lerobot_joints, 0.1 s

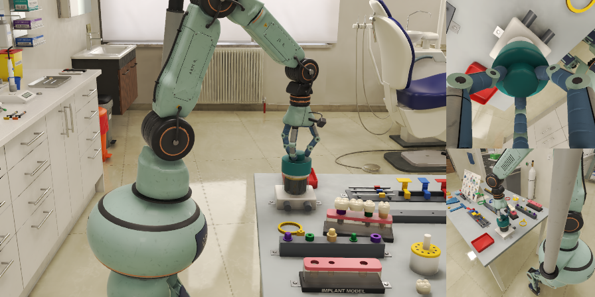R joints -30 7 120 -5 47 -160, 330 191 1025, -1 -1 -100, -97 -23 1, 42, tips 0 -29 145, 25 15 146, -25 14 146. Torso joints 285. Base. Camera 271 -1322 1540, -10 94 -32, 99 11 0
{"j1.pos": -30.0, "j2.pos": 7.3, "j3.pos": 119.6, "j4.pos": -5.2, "j5.pos": 47.4, "j6.pos": -159.9, "grip.pos": 30, "thumb_x.pos": 0.0, "thumb_y.pos": -28.9, "thumb_z.pos": 145.5, "index_x.pos": 25.0, "index_y.pos": 15.0, "index_z.pos": 145.8, "middle_x.pos": -25.3, "middle_y.pos": 14.4, "middle_z.pos": 145.8, "t1.pos": 285.0, "forward.pos": 0.0, "left.pos": 0.0, "turn_left.pos": 0.0}

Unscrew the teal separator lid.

{"j1.pos": -29.9, "j2.pos": 7.2, "j3.pos": 119.6, "j4.pos": -5.0, "j5.pos": 47.4, "j6.pos": -167.8, "grip.pos": 29, "thumb_x.pos": 0.0, "thumb_y.pos": -31.0, "thumb_z.pos": 145.5, "index_x.pos": 26.5, "index_y.pos": 15.5, "index_z.pos": 145.8, "middle_x.pos": -27.3, "middle_y.pos": 14.9, "middle_z.pos": 145.8, "t1.pos": 285.0, "forward.pos": -0.1, "left.pos": 0.1, "turn_left.pos": 0.0}
